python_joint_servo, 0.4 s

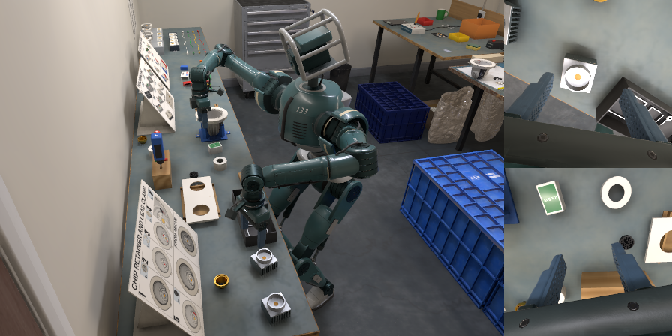R joints 140 68 -125 121 -69 92 -124, 359 -301 203, 0 0 -100, 16 99 0, 56. L joints 119 51 -122 86 -71 83 29, 507 333 150, 0 0 -100, 1 -100 0, 80. Torso joints 324. Base. Camera 950 1037 971, -44 -70 -57, -85 53 0
right.servo_j([2.451, 1.184, -2.190, 2.105, -1.199, 1.605, -2.156])
right.gripper.move(0.056)
left.servo_j([2.078, 0.891, -2.137, 1.505, -1.247, 1.444, 0.510])
left.gripper.move(0.080)
torso.move(0.324)
base.move(0.000, 0.000, 0.000)

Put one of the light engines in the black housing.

right.servo_j([2.436, 1.213, -2.175, 2.130, -1.227, 1.608, -1.987])
left.servo_j([2.064, 0.916, -2.140, 1.467, -1.259, 1.446, 0.436])
